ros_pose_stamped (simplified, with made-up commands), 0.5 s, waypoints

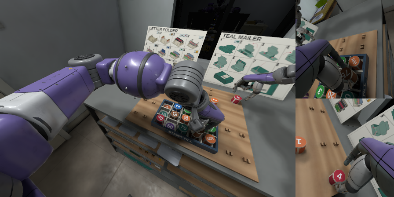R 719 -217 67, -1 0 -100, 72 70 0, 29, tips 15 16 124, 15 77 126, 6 43 74, -10 40 66. L 412 -50 82, 0 0 -100, -56 83 0, 17, tips 15 -24 124, 15 -68 125, 7 -45 63, -10 -42 56. Base. Camera 178 36 399, 64 32 -70, 45 -89 0
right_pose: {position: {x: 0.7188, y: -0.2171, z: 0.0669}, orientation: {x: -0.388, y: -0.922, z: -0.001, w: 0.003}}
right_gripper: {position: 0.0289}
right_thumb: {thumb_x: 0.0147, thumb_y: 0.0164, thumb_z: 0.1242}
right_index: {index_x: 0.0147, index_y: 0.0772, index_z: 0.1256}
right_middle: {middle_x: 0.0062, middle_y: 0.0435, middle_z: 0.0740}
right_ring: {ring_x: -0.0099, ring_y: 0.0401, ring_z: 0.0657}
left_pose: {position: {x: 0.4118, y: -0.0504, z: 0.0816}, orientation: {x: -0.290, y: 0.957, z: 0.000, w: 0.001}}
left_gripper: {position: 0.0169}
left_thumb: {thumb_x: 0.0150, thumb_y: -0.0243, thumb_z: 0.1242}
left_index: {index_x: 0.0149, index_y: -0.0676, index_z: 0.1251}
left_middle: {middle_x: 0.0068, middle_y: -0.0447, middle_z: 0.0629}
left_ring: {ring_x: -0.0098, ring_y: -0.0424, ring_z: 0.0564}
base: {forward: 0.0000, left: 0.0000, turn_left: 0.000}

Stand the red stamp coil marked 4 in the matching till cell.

right_pose: {position: {x: 0.7196, y: -0.2193, z: 0.0518}, orientation: {x: -0.390, y: -0.921, z: 0.001, w: 0.001}}
right_gripper: {position: 0.0214}
right_thumb: {thumb_x: 0.0147, thumb_y: 0.0214, thumb_z: 0.1242}
right_index: {index_x: 0.0147, index_y: 0.0712, index_z: 0.1256}
right_middle: {middle_x: 0.0062, middle_y: 0.0430, middle_z: 0.0728}
right_ring: {ring_x: -0.0100, ring_y: 0.0404, ring_z: 0.0646}
left_pose: {position: {x: 0.4118, y: -0.0490, z: 0.0646}, orientation: {x: -0.291, y: 0.957, z: 0.000, w: 0.001}}
left_gripper: {position: 0.0025}
left_thumb: {thumb_x: 0.0160, thumb_y: -0.0365, thumb_z: 0.1214}
left_index: {index_x: 0.0166, index_y: -0.0569, index_z: 0.1225}
left_middle: {middle_x: 0.0069, middle_y: -0.0447, middle_z: 0.0628}
left_ring: {ring_x: -0.0098, ring_y: -0.0415, ring_z: 0.0571}
base: {forward: 0.0001, left: 0.0005, turn_left: 0.000}
